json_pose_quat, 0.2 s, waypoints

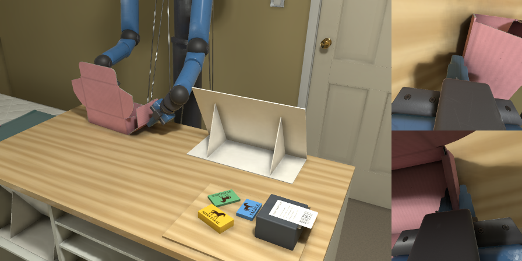R 476 -123 38, 26 -2 -96, -5 -100 1, 13. L 480 184 45, -3 -69 -73, -4 -73 69, 0. Base. Camera 1669 1103 737, -78 -45 -44, -51 86 0
{"right": {"position": [0.476, -0.123, 0.038], "rotation": [0.006, 0.991, -0.022, 0.133], "gripper": 0.013}, "left": {"position": [0.480, 0.184, 0.045], "rotation": [0.369, 0.929, -0.025, -0.007], "gripper": 0.000}, "base": [0.000, 0.000, 0.000]}

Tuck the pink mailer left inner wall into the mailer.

{"right": {"position": [0.476, -0.122, 0.036], "rotation": [0.005, 0.991, -0.022, 0.132], "gripper": 0.000}, "left": {"position": [0.480, 0.168, 0.055], "rotation": [0.433, 0.901, -0.028, -0.011], "gripper": 0.020}}
